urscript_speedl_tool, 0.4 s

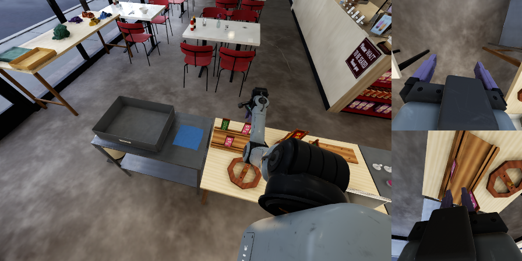R 349 752 625, 0 100 -1, 30 -1 -95, 24. L -176 731 -178, -17 98 7, 41 0 91, 94. Base. Head -66 55. Camera 981, 0 82 58, 100 0 0

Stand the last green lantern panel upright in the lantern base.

speedl(in_tool([-0.147, -0.103, 0.008, 0.01, 0.01, 0.68]), a=5) # right
rq_move(190) # right
speedl(in_tool([0.000, 0.000, 0.000, 0.00, 0.00, 0.00]), a=5) # left
rq_move(0) # left
set_base([0.000, 0.000, 0.000])
set_head([0.00, 0.00])
